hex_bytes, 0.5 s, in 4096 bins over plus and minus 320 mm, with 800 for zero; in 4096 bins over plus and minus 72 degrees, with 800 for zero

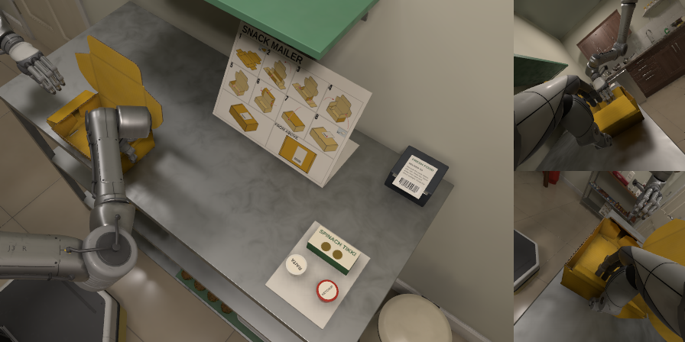R -379 984 666, 5 100 -3, -79 6 62, 44, tips 14 22 133, 25 82 134, 7 82 134, -11 82 132. L -609 909 851, 48 80 -37, -62 61 49, 69, tips 11 -7 134, 25 -93 136, 6 -92 136, -11 -93 131. Base. Camera 1872, 0 85 53, 100 0 0

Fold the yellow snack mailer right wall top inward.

800800800800800800B8980080080080080080080080080080080080080171696476B7FB7FC5988027FE7FA7FD80C8008067FF800800800800800800800
